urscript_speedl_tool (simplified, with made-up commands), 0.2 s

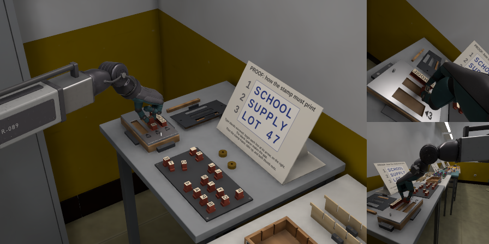R -138 897 1354, 0 100 1, 85 0 52, 0, tips 15 36 121, 16 62 122, 7 33 70, -8 28 64, -17 31 57. Base. Camera 963, -2 56 83, 100 4 0

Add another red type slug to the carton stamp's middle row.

speedl(in_tool([-0.025, -0.008, 0.025, -0.56, 0.08, -0.05]), a=5)
rq_move(255)
set_thumb([0.000, 0.000, 0.000])
set_index([0.000, 0.000, 0.000])
set_middle([0.000, 0.000, 0.000])
set_ring([0.000, 0.000, 0.000])
set_little([0.000, 0.000, 0.000])
set_base([0.000, 0.000, 0.00])
